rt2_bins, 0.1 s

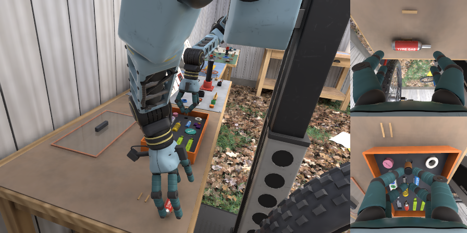R 253 -117 65, 0 14 -99, -100 -6 0, 12, tips 18 -15 131, 19 13 131, -19 7 129, -19 -9 129. L 131 337 49, -36 -2 -93, 5 -100 0, 98, tips 18 57 131, 19 -57 131, -19 -57 131, -19 58 131. Base. Camera 36 707 422, 28 -86 -42, -94 -34 8

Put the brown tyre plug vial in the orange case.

0 128 128 125 128 129 129 255 128 128 128 128 128 128 128 128 128 128 128 128 128 128 128 128 128 128 30 128 128 128 128 128 128 128 128 128 128 128 128 128 128 128
